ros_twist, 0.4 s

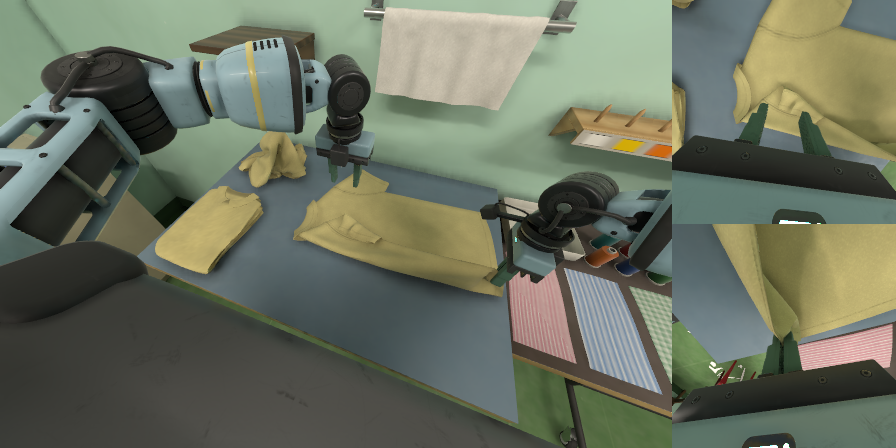R 490 -225 72, -16 1 -99, 97 -17 -16, 3. L 582 150 161, 9 -1 -100, 0 -100 1, 44. Base. Head 20 52. Camera 181 26 514, 58 21 -78, 35 -94 0

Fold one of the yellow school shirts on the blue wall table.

right_twist: {linear: {x: 0.043, y: -0.009, z: -0.010}, angular: {x: 0.06, y: 0.37, z: 0.27}}
right_gripper: {position: 0.000}
left_twist: {linear: {x: 0.000, y: 0.000, z: 0.000}, angular: {x: 0.00, y: 0.00, z: 0.00}}
left_gripper: {position: 0.044}
cmd_vel: {linear: {x: 0.000, y: 0.000}, angular: {z: 0.000}}
head: {pan: 0.00, tilt: 0.00}
